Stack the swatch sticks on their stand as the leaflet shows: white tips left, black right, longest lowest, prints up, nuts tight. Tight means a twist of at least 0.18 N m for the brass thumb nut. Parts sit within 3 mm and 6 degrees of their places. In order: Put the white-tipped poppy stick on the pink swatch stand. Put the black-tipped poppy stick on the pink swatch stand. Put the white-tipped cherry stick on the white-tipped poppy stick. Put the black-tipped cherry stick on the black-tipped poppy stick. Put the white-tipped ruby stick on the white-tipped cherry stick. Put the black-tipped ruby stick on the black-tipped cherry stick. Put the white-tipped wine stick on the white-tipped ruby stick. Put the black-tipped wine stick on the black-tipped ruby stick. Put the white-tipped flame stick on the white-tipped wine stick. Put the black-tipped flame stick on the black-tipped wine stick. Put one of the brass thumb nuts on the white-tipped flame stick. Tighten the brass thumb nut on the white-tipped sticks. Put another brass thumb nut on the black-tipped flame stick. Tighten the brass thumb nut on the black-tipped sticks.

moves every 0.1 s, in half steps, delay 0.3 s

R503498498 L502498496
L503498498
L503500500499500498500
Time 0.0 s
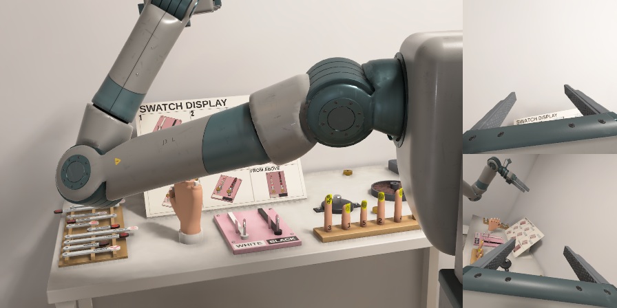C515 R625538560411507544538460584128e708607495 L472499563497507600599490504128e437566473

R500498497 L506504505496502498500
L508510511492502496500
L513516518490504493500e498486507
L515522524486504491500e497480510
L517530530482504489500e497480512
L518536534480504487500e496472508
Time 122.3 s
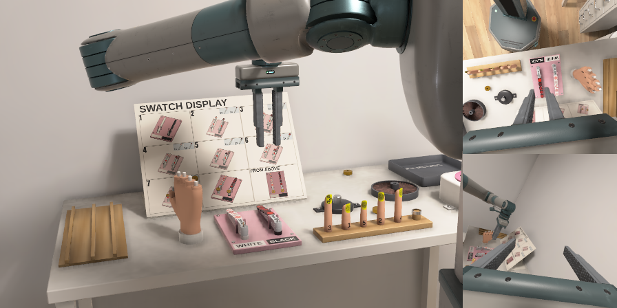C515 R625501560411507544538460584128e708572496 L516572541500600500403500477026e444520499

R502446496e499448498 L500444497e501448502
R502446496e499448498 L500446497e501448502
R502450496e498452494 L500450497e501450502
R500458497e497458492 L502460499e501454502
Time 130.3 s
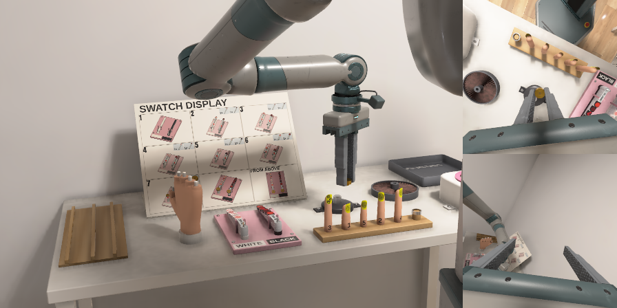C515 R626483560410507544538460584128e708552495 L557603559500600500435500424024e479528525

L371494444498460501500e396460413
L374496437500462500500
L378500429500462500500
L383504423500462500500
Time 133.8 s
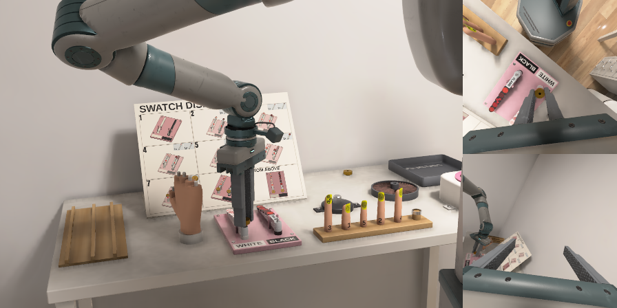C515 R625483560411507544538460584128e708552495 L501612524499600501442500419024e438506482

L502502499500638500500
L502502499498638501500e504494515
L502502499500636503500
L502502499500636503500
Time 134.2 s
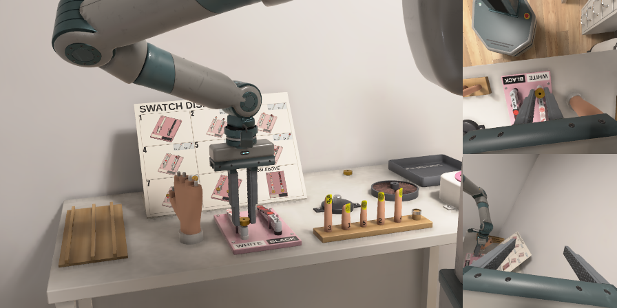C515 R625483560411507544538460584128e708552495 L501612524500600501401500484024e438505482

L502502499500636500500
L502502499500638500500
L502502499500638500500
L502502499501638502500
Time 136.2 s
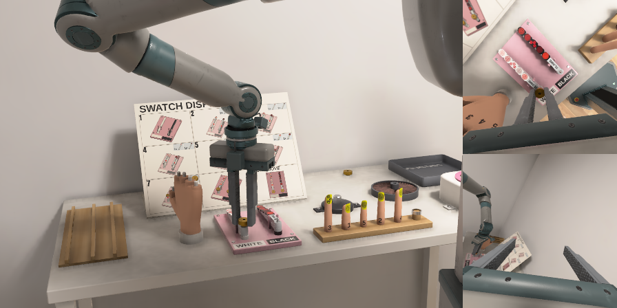C515 R625483560411507544538460584128e708552495 L501612524499600500591501458023e439500488

L502498499500500500500
hold
hold
hold
hold
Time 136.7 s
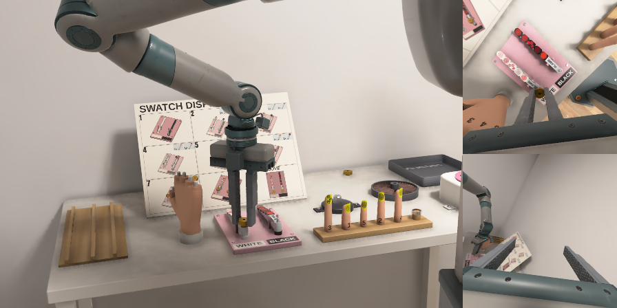C515 R625483560411507544538460584128e708552495 L501612524499600500590501456023e439500488

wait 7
L502498499500500500510
hold
hold
hold
L500498497500496500500
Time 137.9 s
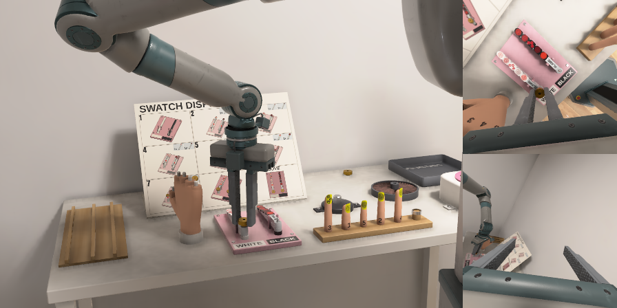C515 R625483560411507544538460584128e708552495 L501612524499600500590501456032e439500488

L500500497502460499500
L502500499502418499500
L503500498502386499500
L503500498502372499500
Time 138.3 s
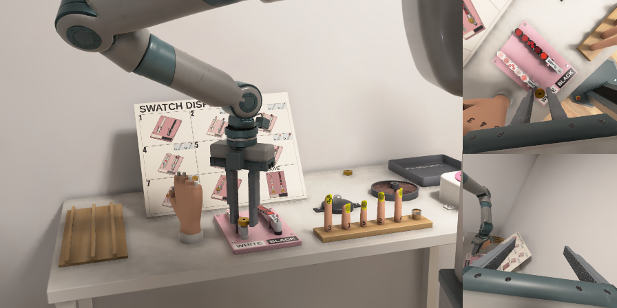C515 R625483560411507544538460584128e708552495 L501612524499600500590501457033e439500488

L502500499502366499500
L502498499500364500500
L500498497500364500500
L502498499500366500500
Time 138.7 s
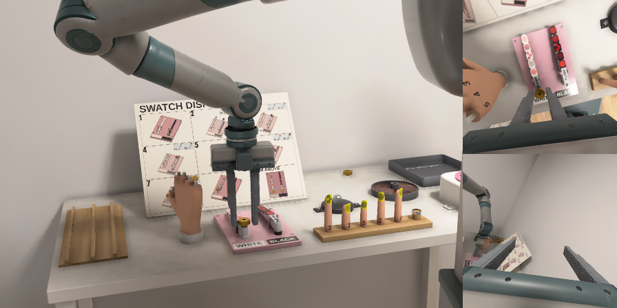C515 R625483560411507544538460584128e708552495 L501612524500600500598500520033e439501487

L502498499502366499500e502506499
L500498497502366499500
L502498499502364499500
L502498499500364500500
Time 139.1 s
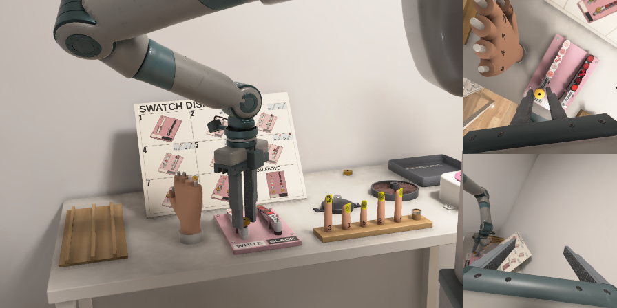C515 R625483560411507544538460584128e708552495 L501613524500600500555500583033e438503486

L502498496500364500500
L502498499500366500500
L500498497500366500500
L500498497502364499500e502504499
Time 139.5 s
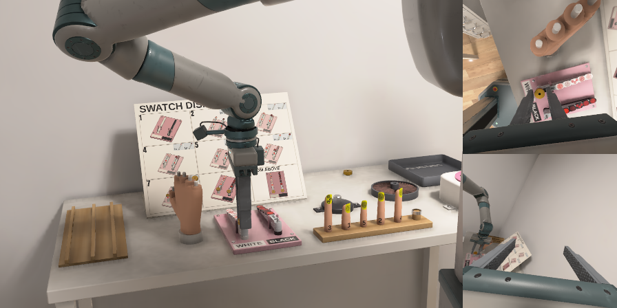C515 R625483560411507544538460584128e708552495 L501612524500600500480499598033e438503485

L500498497502364499500
L502498499502364499500
L503498498500366500500
L503498498500366500500
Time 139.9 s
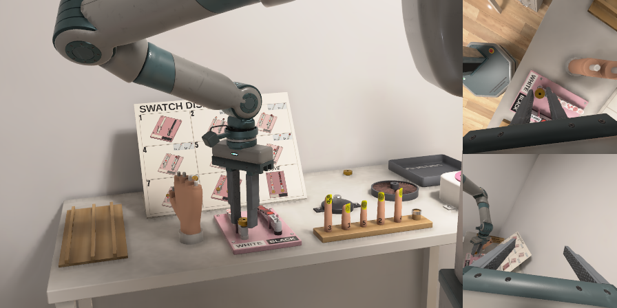C515 R625483560411507544538460584128e708552495 L501613524499600500416499555033e438505484

L500498497500364500500
L502498499502364499500
L502498499502364499500
L500498497502366499500e500504497
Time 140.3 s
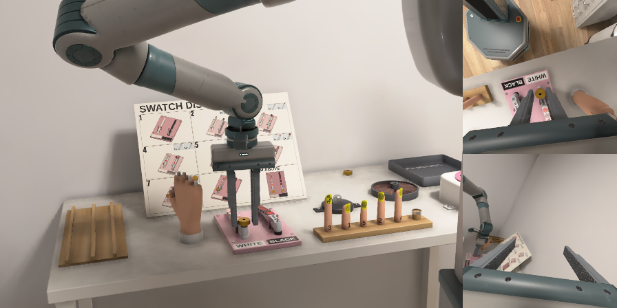C515 R625483560411507544538460584128e708552495 L501612524499600500402499480033e438506483

L500498497502366499500
L502498499502370499500
L502498499500404500500
L502498499500446500500
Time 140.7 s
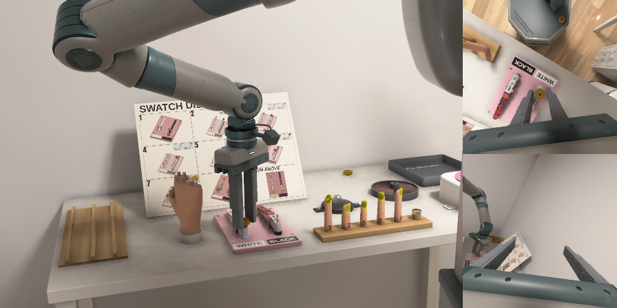C515 R625483560411507544538460584128e708552495 L501613524499600500445500416033e438508481

hold
L500498497500494500467
hold
hold
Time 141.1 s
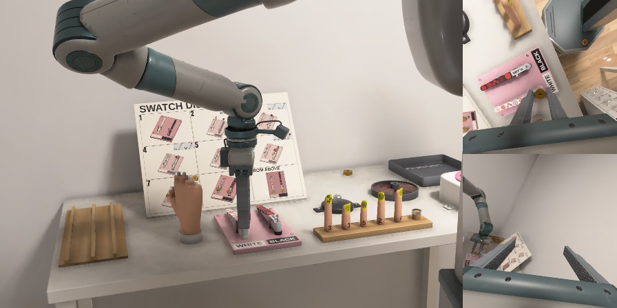C515 R625483560411507544538460584128e708552495 L501613524499600500493500400033e438508481

hold
L502498499
hold
L502498499503506500500
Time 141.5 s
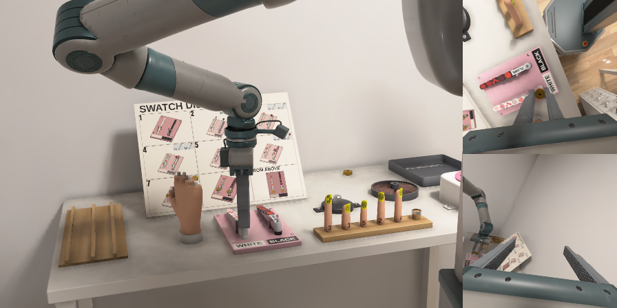C515 R625483560411507544538460584128e708552495 L501613524500600499495499400025e438508481

L502498499503540500500
L502498499501584502500
L502498499500616500500
L502498499498632501500
L502498499498636501500
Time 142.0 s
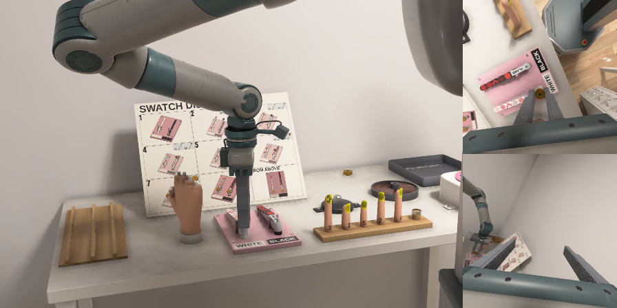C515 R625483560411507544538460584128e708552495 L501613524499600500489500401025e438508481

L502498499498638501500
L502498499498638501500e502492513
L502498499500638500500
L502498499501638502500
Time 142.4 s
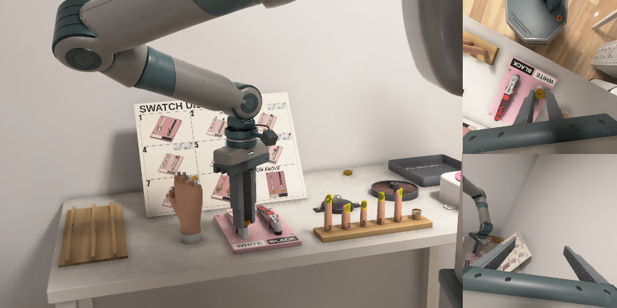C515 R625483560411507544538460584128e708552495 L501613524499600500427500432025e438507481

L502498499501638502500
L502498499500638503500
L502498499500638503500
L502498499500638503500e504492515
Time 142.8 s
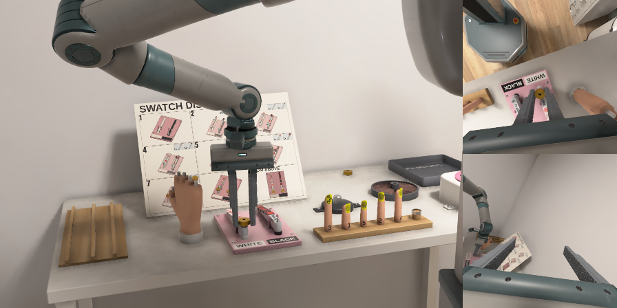C515 R625483560411507544538460584128e708552495 L501613524500600500401500516025e438505483

L503498500500638500500
L503498500500638500500
L503498500500636500500
L502498499500636500500
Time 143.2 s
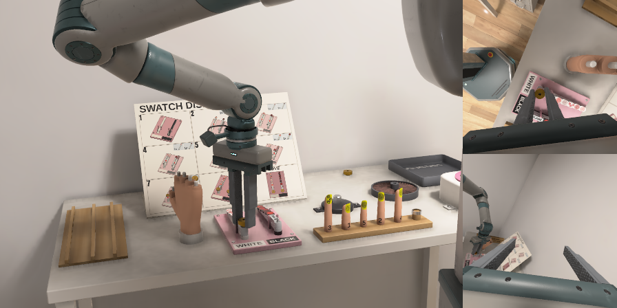C515 R625483560411507544538460584128e708552495 L501613524499600500435499576025e438505484

L502498499501638502500
L502498499501638502500
L503498498500638503500
L503498498498638501500e504492515
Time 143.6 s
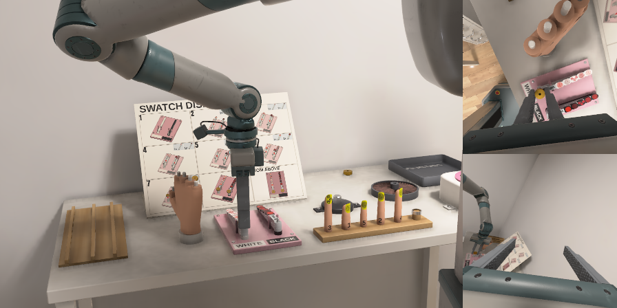C515 R625483560411507544538460584128e708552495 L501613524500600500508500600025e438503485

L503498498498638501500
L503498498498638501500
L503498498498638501500
L502498499498638501500
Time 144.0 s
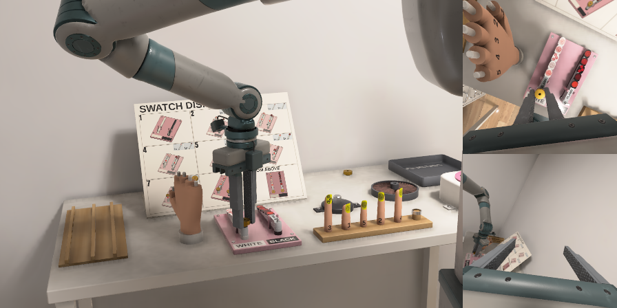C515 R625483560411507544538460584128e708552495 L501613524499600501577500563025e439502486

L502498499498632501500
L502498499500598500500
hold
hold
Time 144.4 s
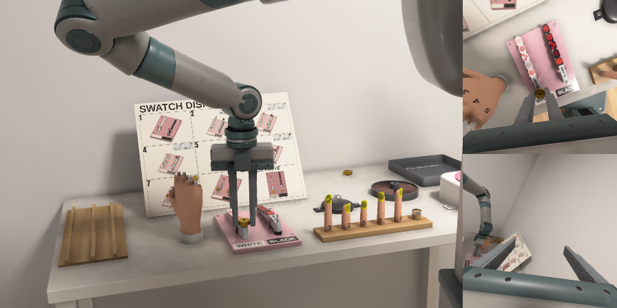C515 R625483560411507544538460584128e708552496 L501613524499600500599501488025e439501488

L502498499500506500500
hold
hold
hold
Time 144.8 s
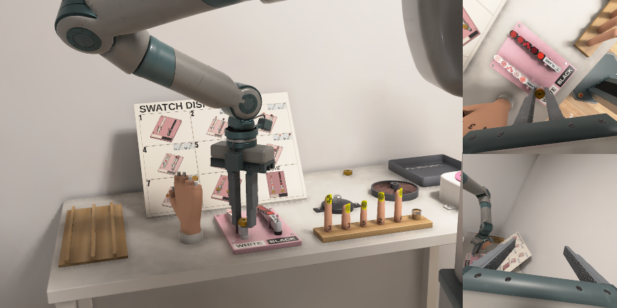C515 R625483560411507544538460584128e708552495 L501613524499600500586501448025e439500488

L502498499500500500510
L502498499500500500508
hold
hold
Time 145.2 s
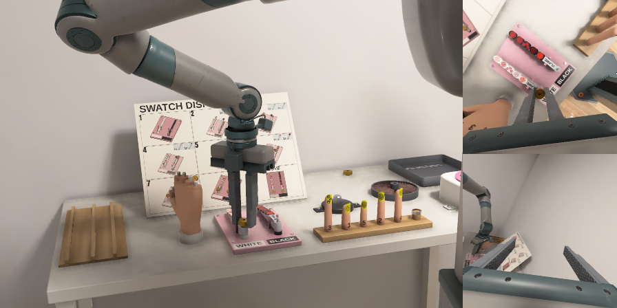C515 R625483560411507544538460584128e708552495 L501613524499600500585501448035e439500488

L502498496500480500500
L502498496502438499500e502500503
L502498499502398499500
L502498499502374499500
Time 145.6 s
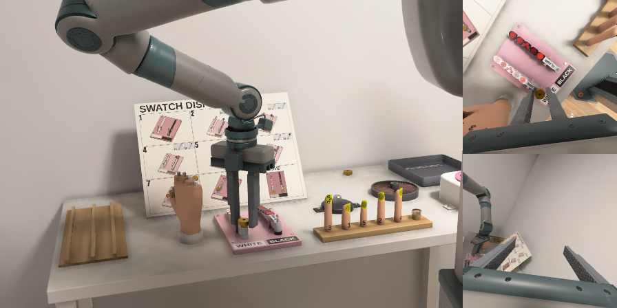C515 R625483560411507544538460584128e708552495 L501613524499600500585501448033e439500488

L500498497500366500500
L500498497500364500500
L500498497500362500500
L500498497502362499500
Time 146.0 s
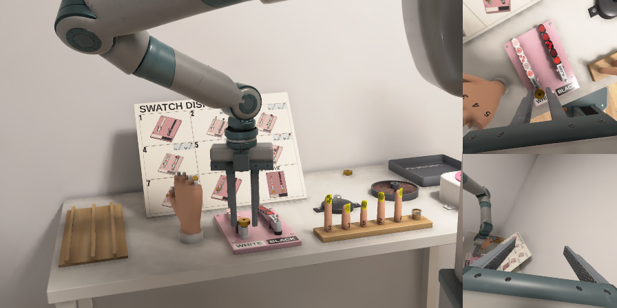C515 R625483560411507544538460584128e708552496 L501613524500600501600500502033e439500488

L502498499503362500500
L502498499500362500500
L502498499500362500500e501504502
L502498499502362499500
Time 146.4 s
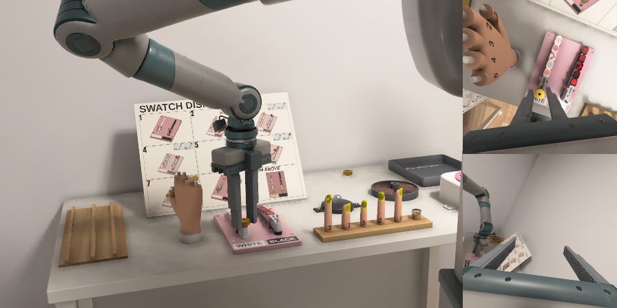C515 R625483560411507544538460584128e708552496 L501613524500600500568500573033e438502486

L500498497502362499500
L502498496500362500500
L500498497500362500500
L500498497500362500500
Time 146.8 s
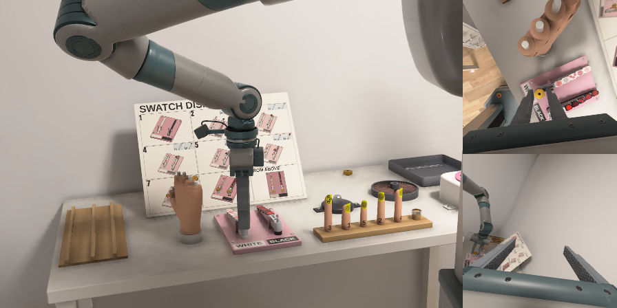C515 R625483560411507544538460584128e708552495 L501613524500600501495499600033e438503485

L502498499502362499500
L502498499502364499500
L502498499502364499500
L502498499502362499500e502506499
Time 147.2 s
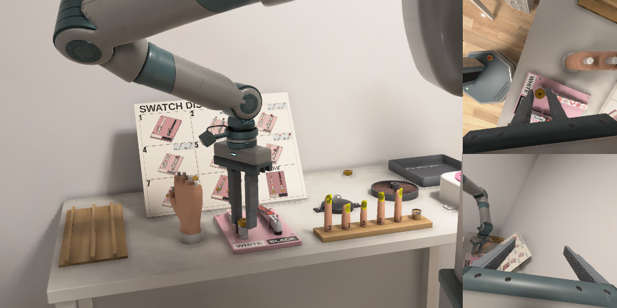C515 R625483560411507544538460584128e708552495 L501613524499600500424499566033e438505484

L502498499500362500500
L500498497500362500500
L500498497500362500500
L500498497502362499500
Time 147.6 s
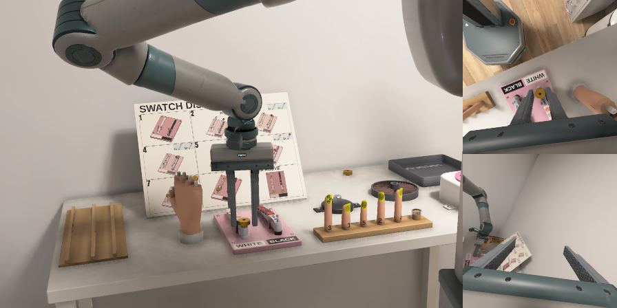C515 R625483560411507544538460584128e708552495 L501613524499600501400500492033e438506483

L503498498502362499500
L503498498502362499500
L502498499502382499500
L500498497502424499500e501500502
